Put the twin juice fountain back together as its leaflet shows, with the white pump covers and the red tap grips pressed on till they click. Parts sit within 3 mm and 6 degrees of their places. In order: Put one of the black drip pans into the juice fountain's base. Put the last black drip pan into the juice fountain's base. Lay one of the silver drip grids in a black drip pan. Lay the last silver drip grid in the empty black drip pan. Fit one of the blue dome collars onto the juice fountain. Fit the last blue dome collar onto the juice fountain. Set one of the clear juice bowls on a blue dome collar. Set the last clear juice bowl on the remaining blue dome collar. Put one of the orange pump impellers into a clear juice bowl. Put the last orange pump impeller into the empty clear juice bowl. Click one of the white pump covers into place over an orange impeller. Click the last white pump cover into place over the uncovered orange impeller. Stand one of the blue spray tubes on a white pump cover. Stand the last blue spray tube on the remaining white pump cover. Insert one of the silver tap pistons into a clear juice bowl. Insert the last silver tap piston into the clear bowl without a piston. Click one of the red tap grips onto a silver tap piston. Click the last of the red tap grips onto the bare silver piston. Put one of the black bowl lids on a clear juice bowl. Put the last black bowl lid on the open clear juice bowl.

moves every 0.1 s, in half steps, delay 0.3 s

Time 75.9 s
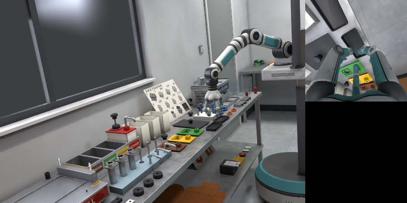C512 R580623692498600501465500406057t500480647i519494646m529539646r476533647l453485647e659514738

R500498506500474498500
R502498502500488500500
hold
hold
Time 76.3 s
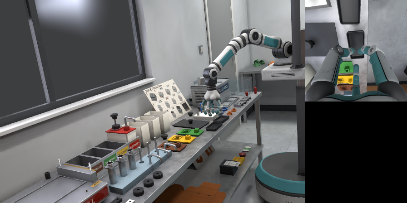C512 R579623694500600500500500400057t500480647i519494646m529539646r476533647l453485647e659514739

R502496502500500500500
hold
hold
hold
